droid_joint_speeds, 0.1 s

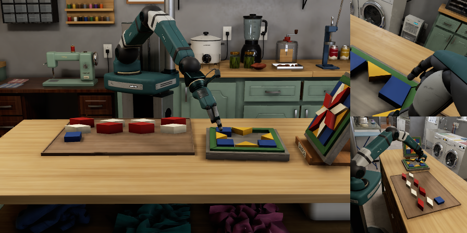R joints -60 52 72 13 36, 407 666 98, -21 34 -92, 85 53 0, 45, tips 15 5 124, 15 88 125, 6 43 74. Torso joints 653. Base. Camera 1631 1238 506, -82 -50 -27, -52 85 -1

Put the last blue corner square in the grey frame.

[0.18, -0.37, 0.54, -0.15, -0.37, 0.53, 0.000, 0.000, 0.000, 0.000, 0.000, 0.000, 0.000, 0.000, 0.000, 0.000, 0.000, 0.000, 0.00]
